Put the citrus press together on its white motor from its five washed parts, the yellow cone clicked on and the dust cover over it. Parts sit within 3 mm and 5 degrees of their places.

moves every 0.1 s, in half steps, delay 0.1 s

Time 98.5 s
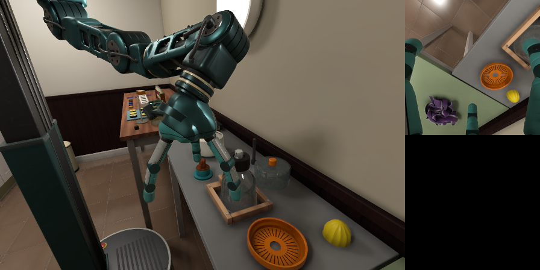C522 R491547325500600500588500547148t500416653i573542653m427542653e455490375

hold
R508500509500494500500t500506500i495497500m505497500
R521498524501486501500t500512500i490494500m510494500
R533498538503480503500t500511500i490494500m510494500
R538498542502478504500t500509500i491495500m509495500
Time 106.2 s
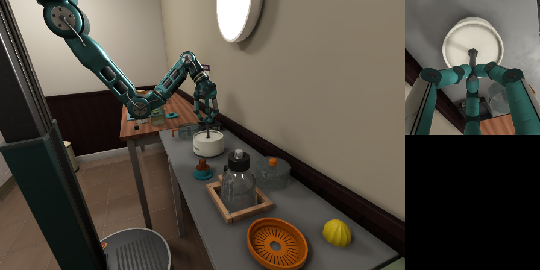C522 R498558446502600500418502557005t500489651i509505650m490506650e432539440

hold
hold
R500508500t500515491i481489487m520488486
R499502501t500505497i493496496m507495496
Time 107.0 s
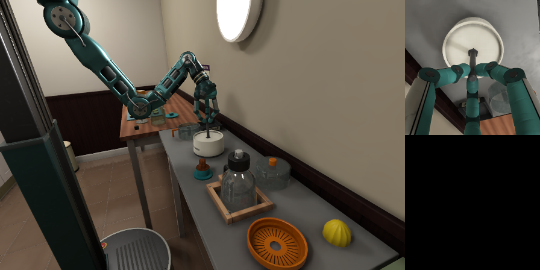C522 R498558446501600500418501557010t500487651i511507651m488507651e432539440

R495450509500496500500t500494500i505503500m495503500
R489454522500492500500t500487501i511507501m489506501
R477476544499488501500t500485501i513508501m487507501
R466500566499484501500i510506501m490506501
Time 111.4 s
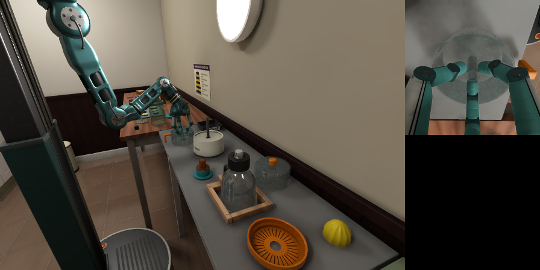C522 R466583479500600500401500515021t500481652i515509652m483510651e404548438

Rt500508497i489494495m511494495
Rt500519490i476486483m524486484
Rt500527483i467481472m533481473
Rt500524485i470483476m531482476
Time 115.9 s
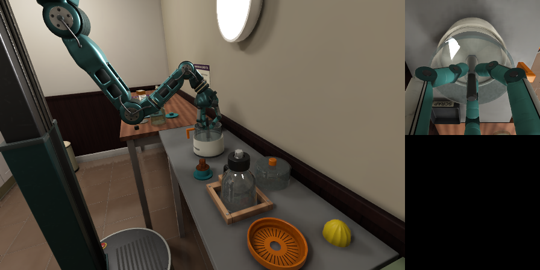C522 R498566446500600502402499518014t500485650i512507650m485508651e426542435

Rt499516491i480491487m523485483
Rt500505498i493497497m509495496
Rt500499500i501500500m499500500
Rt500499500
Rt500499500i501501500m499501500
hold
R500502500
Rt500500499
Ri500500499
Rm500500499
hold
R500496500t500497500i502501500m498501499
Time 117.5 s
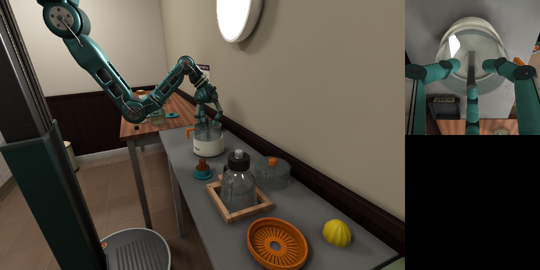C522 R498559446500600502402499518045t500468652i525514652m473515652e428541435

R517430505t500482500i518510500m483510500
R530446505t500482500i517510500m483510500
R539464508t500482500i517510500m483510500
R539478508t500482500i517510500m484509500
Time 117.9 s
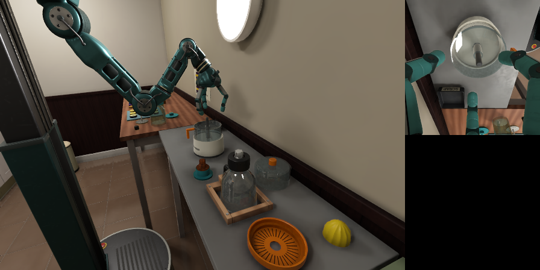C522 R502546447500600502402499518092t500444653i546527653m453527653e438535438

R523490504t500484500i516509500m484509500
R507498501t500485500i516509499m484509499
Rt500488500i512507500
hold
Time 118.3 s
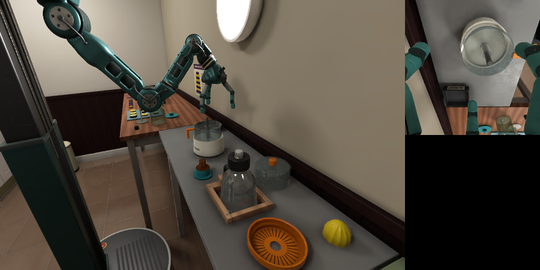C522 R507544447499600502402499518137t500423653i566538653m433539653e443531439

Ri502501500
R500500500t500499500m499501500
B501500498
B502500491
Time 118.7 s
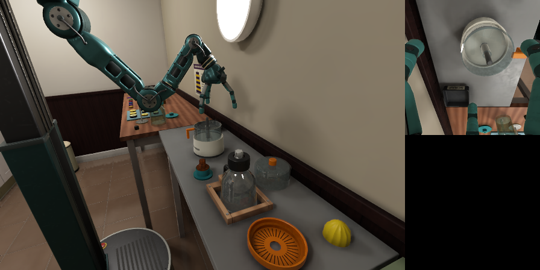C522 R507544447500600502402499518147t500418653i570541653m429541652e443531439

B505500482
B508500473
B510500464
R504502498 B512500456
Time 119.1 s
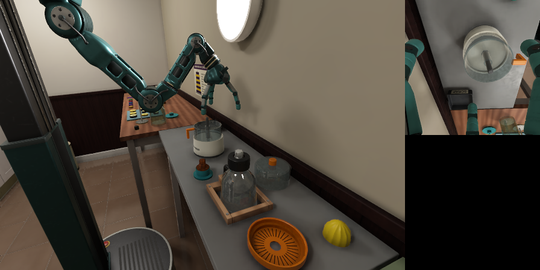C522 R510543440500600502403499524147t500418653i570541653m429541652e446531436

B514499449
R500500497 B516499443
R500500497500502500500 B517499437
B519499433
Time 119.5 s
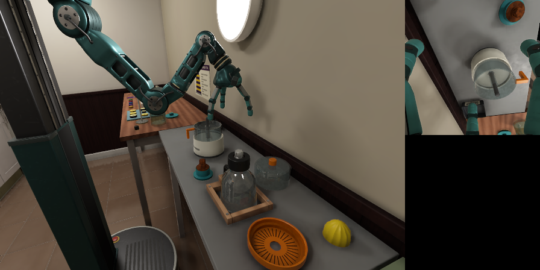C522 R518544420500600502408499540147t500418653i570541653m429541652e453531427

B520499428
B522498423
B522498420
B523498420
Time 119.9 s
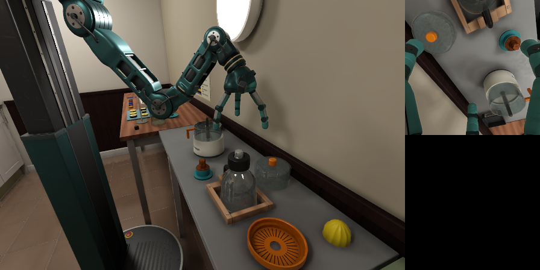C522 R524544391501600502420499560147t500418653i570541653m429541652e462531413

B523498420
B523498420
B522498421
B521498424
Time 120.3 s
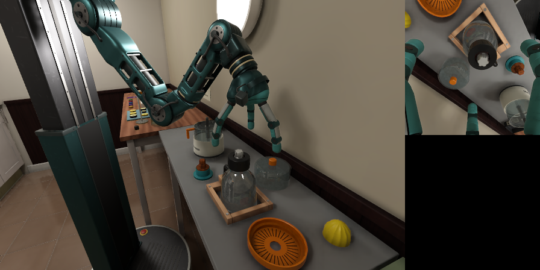C522 R522544359501600502437499578147t500418653i570541653m429541652e468531395

B520498426
B519498431
B518498436
B517499442
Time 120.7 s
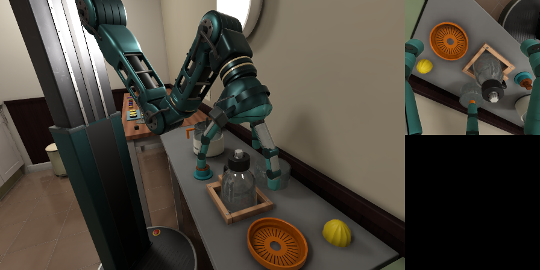C522 R514544331501600502456499590147t500418653i570541653m429541652e468531378

B515499449
B513499455
B510499461
R500498503 B508499470
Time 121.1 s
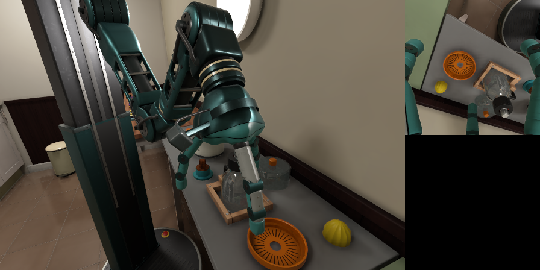C522 R505544313502600501470499595147t500418653i570541653m429541652e467531366

B506499479
B503499488
R501500501
R500500503
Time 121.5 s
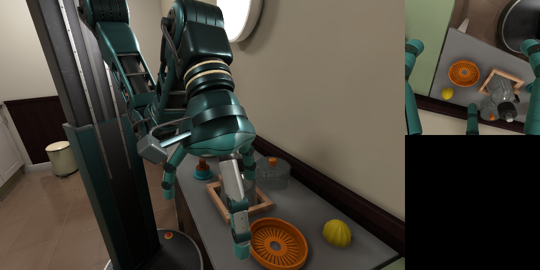C522 R501544307502600501475499597147t500418653i570541653m429541652e466531361

R500500503500498500500
hold
hold
R515508508500498500500 B500500500
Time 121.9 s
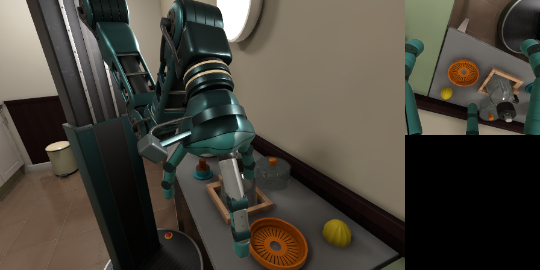C522 R501544308502600501474499597147t500418653i570541653m429541652e466531361

R529518518
R546540527499494501500
R557558532499492501500
R562570536500492500500
